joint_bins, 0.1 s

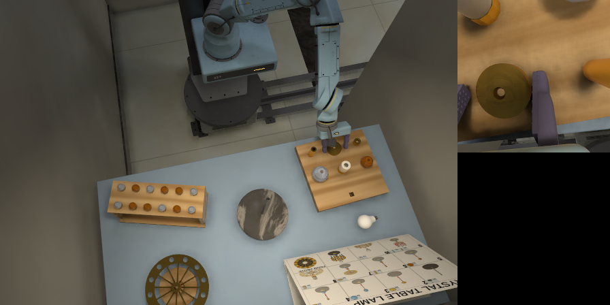R joints -59 48 -46 100 50 19 159, 633 253 802, 58 0 -81, 0 -100 0, 65. Torso joints 372. Base. Camera 996 -148 1947, -35 6 -94, 21 98 -2

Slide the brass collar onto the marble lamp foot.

127 129 127 127 128 129 129 230 128 128 128 128
